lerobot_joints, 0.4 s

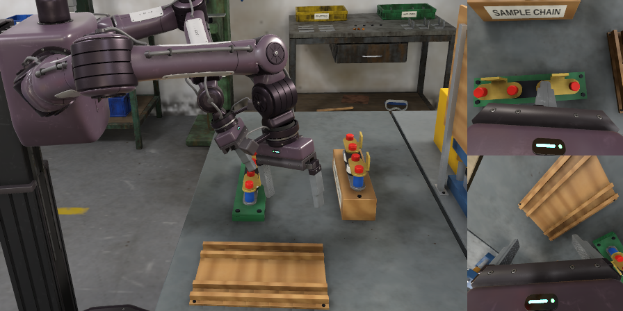R joints 123 54 -125 90 -76 11 78, 549 -367 182, 16 -4 -99, -69 71 -15, 110. L joints 102 13 -111 104 -61 -21 -18, 497 -36 93, 45 -14 -88, -30 -95 0, 0. Torso joints 714. Base. Camera 387 -1262 684, 5 91 -41, 100 -7 -4
{"right_j1.pos": 123.0, "right_j2.pos": 54.3, "right_j3.pos": -125.2, "right_j4.pos": 89.8, "right_j5.pos": -75.6, "right_j6.pos": 11.2, "right_j7.pos": 78.4, "right_grip.pos": 100, "left_j1.pos": 101.6, "left_j2.pos": 12.9, "left_j3.pos": -110.8, "left_j4.pos": 104.1, "left_j5.pos": -61.0, "left_j6.pos": -20.6, "left_j7.pos": -18.4, "left_grip.pos": 0, "t1.pos": 714.2, "forward.pos": 0.0, "left.pos": 0.0, "turn_left.pos": 0.0}

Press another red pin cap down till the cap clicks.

{"right_j1.pos": 123.3, "right_j2.pos": 54.7, "right_j3.pos": -125.2, "right_j4.pos": 90.3, "right_j5.pos": -75.9, "right_j6.pos": 11.1, "right_j7.pos": 78.5, "right_grip.pos": 100, "left_j1.pos": 102.2, "left_j2.pos": 7.3, "left_j3.pos": -107.9, "left_j4.pos": 100.9, "left_j5.pos": -64.8, "left_j6.pos": -18.3, "left_j7.pos": -15.1, "left_grip.pos": 0, "t1.pos": 713.9, "forward.pos": 0.1, "left.pos": 0.1, "turn_left.pos": 0.0}
